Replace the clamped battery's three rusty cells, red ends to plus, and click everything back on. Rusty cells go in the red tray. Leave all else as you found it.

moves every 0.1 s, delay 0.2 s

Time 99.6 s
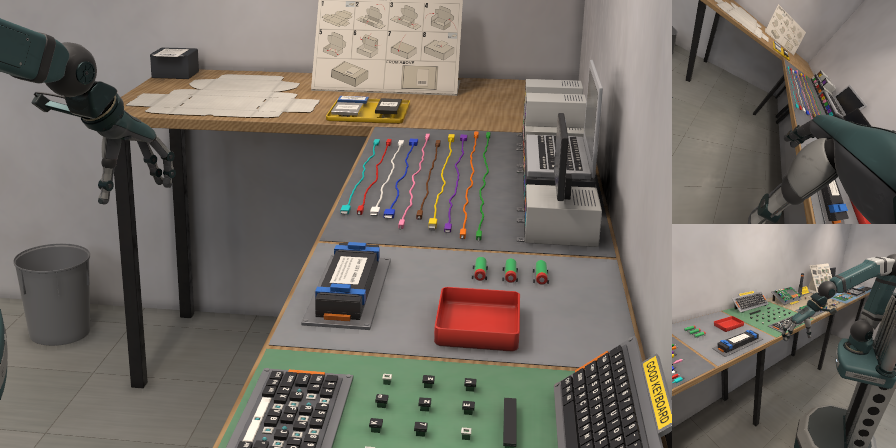C521 R419633633499600500563500578096t515488623i521606624m504606625e352552542

hold
R500497500
R500492500e500492500
R500484500e500483500
R500476500e500477500
R500472500e499477499
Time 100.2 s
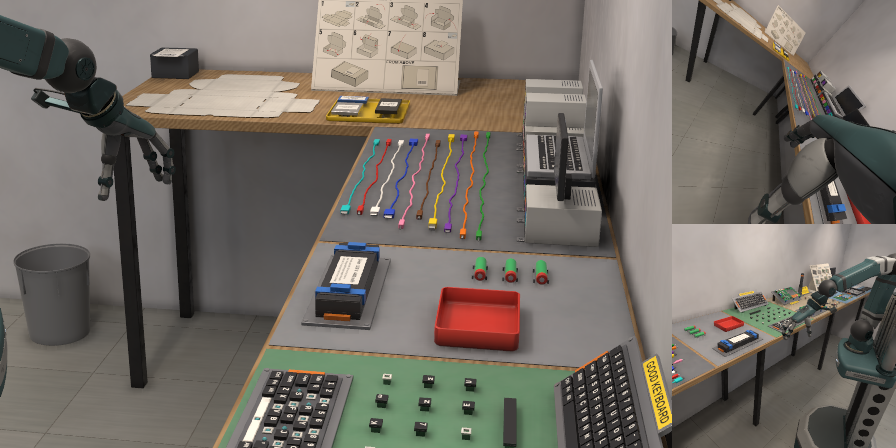C521 R419629633499600501563500578096t515488623i521606624m504606625e352549542

R500474500e499478499
R500477500e500479500
R500480500e500479500
R500480500e500479500
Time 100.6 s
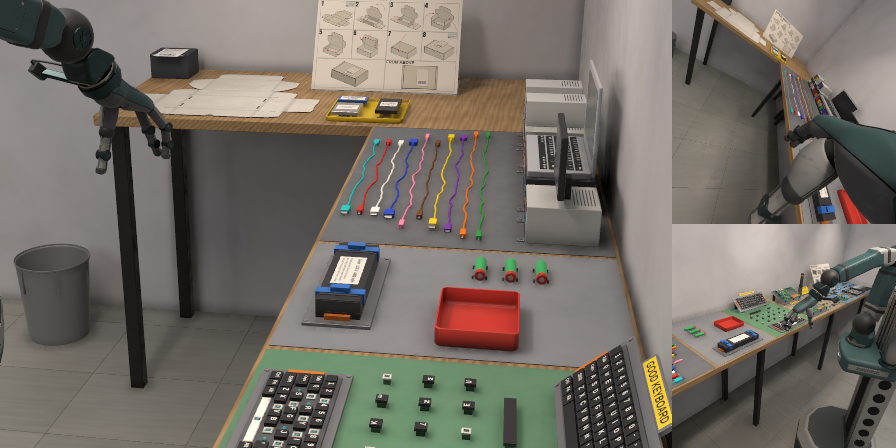C521 R419619633499600500563500578096t515488623i521606624m504606625e352540541

R500479500e500479500
R500480500e500479500
R500485500e501478502
Re501486502
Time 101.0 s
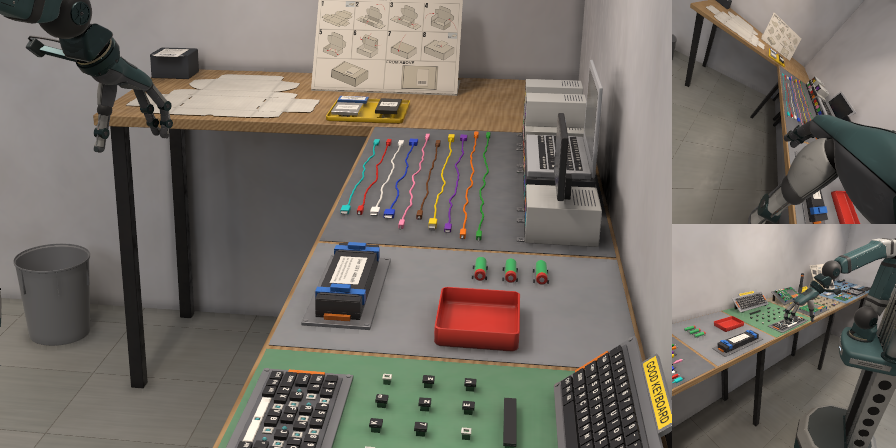C521 R419611633499600500563500578096t515488623i521606624m504606625e352533541

hold
hold
hold
hold
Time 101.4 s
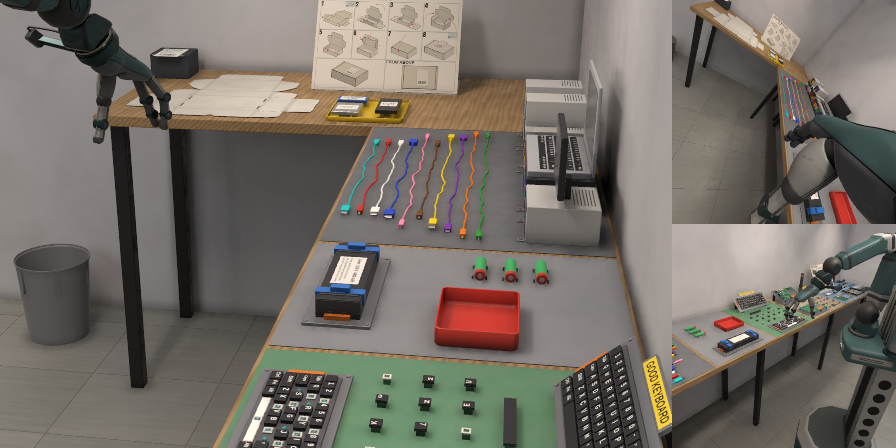C521 R419609633499600500563500578096t515488623i521606624m504606625e352528542

hold
B499500506
B497500517
B495500532
R499499500 B494500545
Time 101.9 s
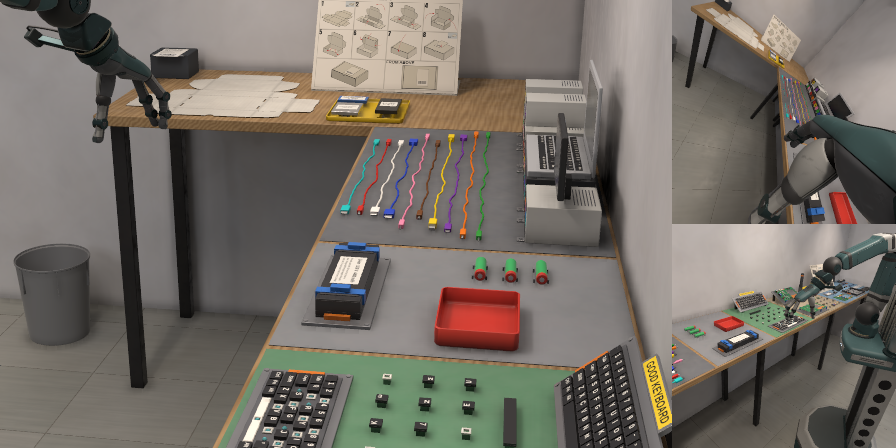C521 R417609634499600501561500579096t515488623i521606624m504606625e352528542

B492500555
B490499565
R499500500 B489499572
B489499578
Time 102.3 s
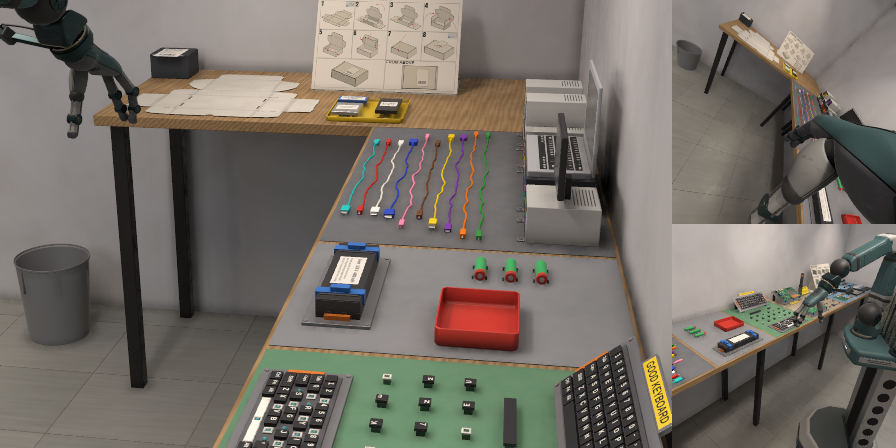C521 R404608641499600500551500586096t515488623i521606624m504606625e351528542

B488499580
B488499582
B488499581
B488499578
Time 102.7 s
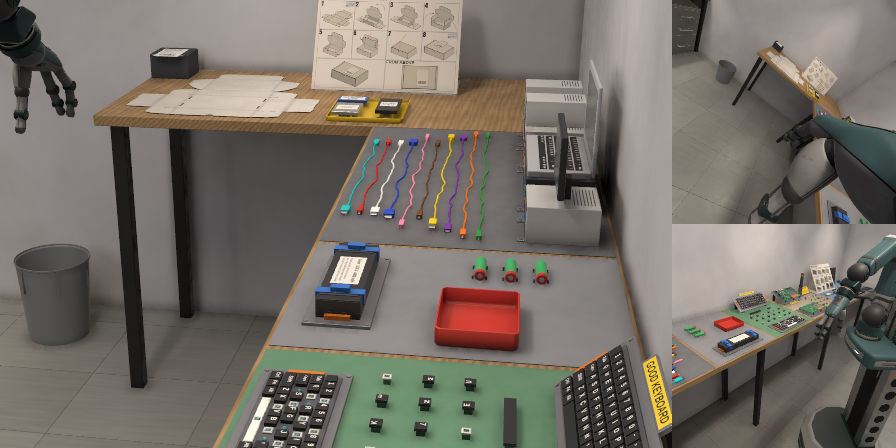C521 R378609649499600500531500595096t515488623i521606624m504606625e349528541

B489499572
B490499564
B492499555
B493500543
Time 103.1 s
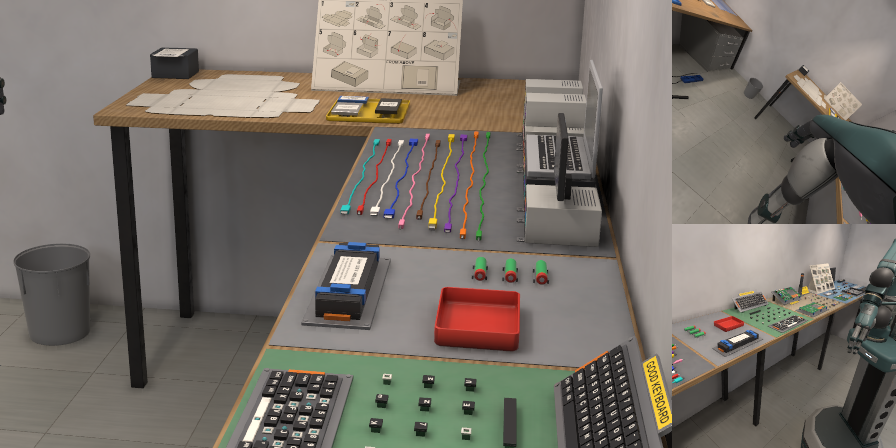C521 R352608651499600500510500600096t515488623i521606624m504606625e346528539

B495500531
R501500500 B497500518
hold
hold
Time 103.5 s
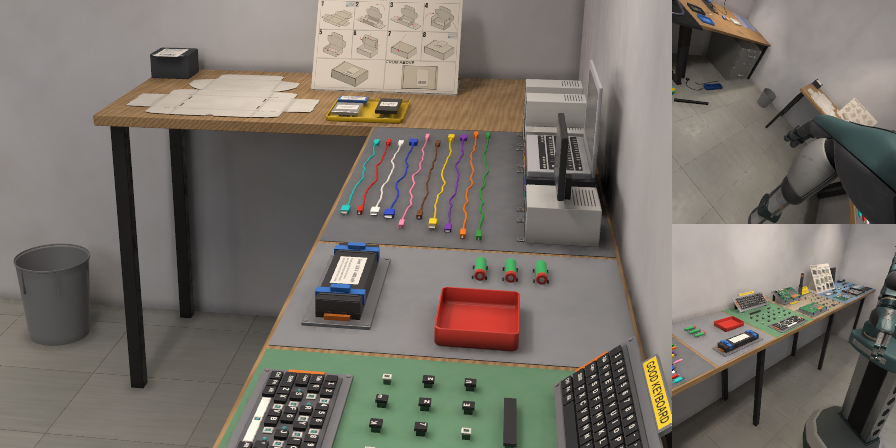C521 R337608650499600500498500600096t515488623i521606624m504606625e345528538

hold
hold
hold
B504500501
B512500504
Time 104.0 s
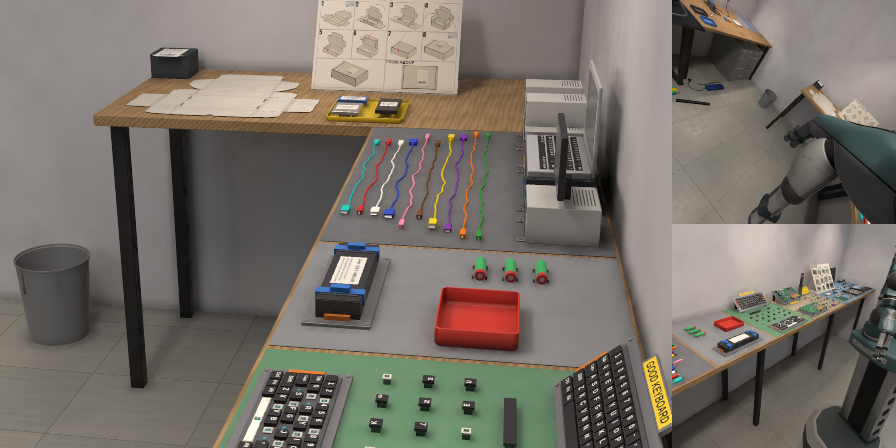C521 R337608650499600500498500600096t515488623i521606624m504606625e345528538

B523500507
B533500511
B542501514
B551501517
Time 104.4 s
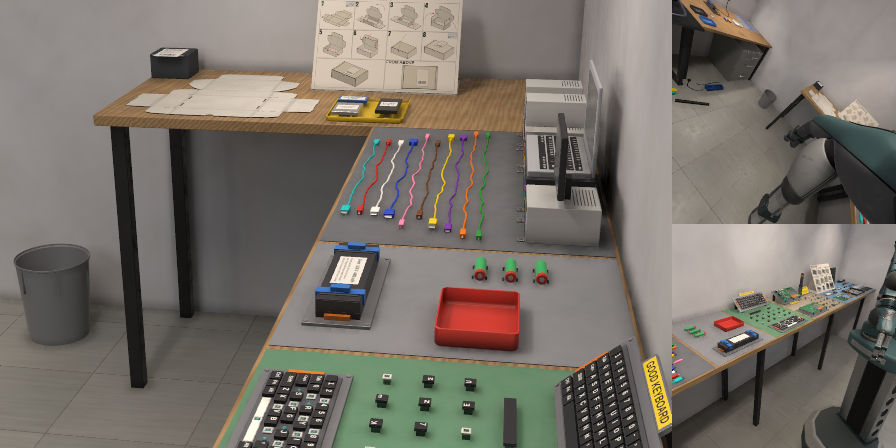C521 R339608654499600500497500600096t515488623i521606624m504606625e347528541

B559501518
B565501518
B568501521
B571502521
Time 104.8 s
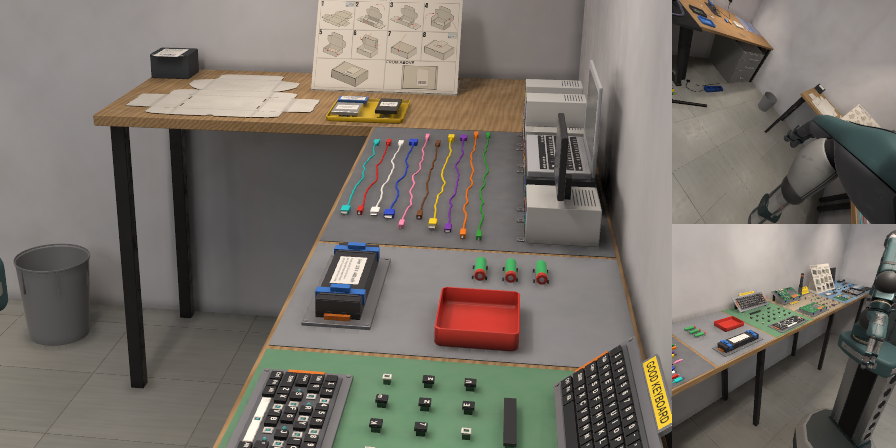C521 R345608670499600500493500600096t515488623i521606624m504606625e358528559

B573502522
B573502521
B571501520
B567501519
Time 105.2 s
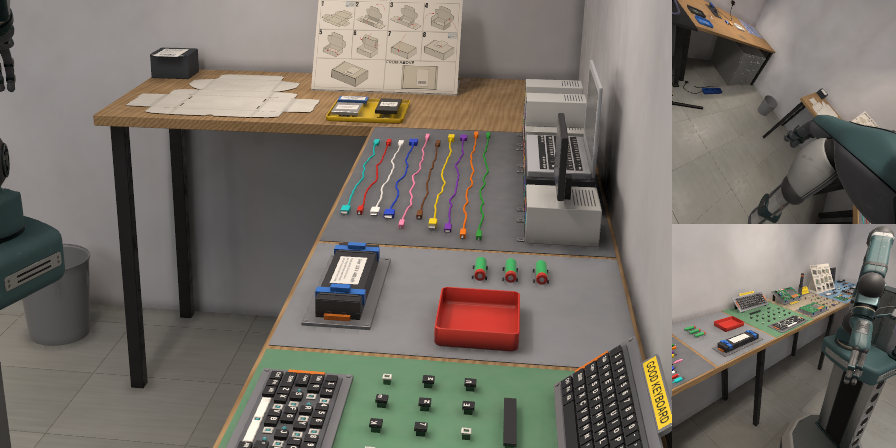C521 R353608699499600500486500599096t515488623i521606624m504606625e376528591

B562501518
B555501517
B548501514
B539501511
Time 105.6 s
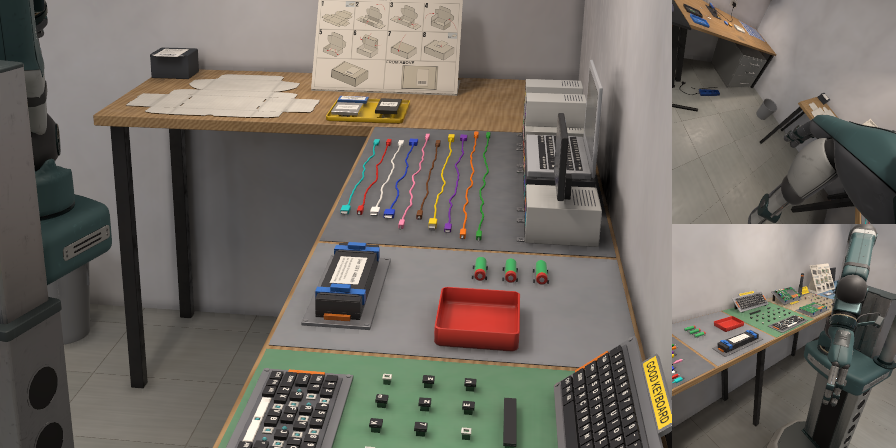C521 R358609720499600500481500598096t515488623i521606624m504606625e384528610

B529500508
B519500505
B509500503
hold
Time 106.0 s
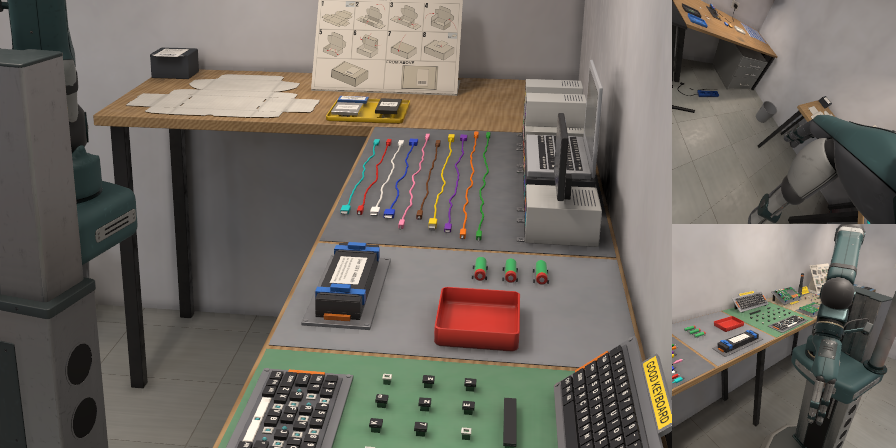C521 R361609735499600499478500597096t515488623i521606624m504606625e391528626

hold
hold
hold
hold
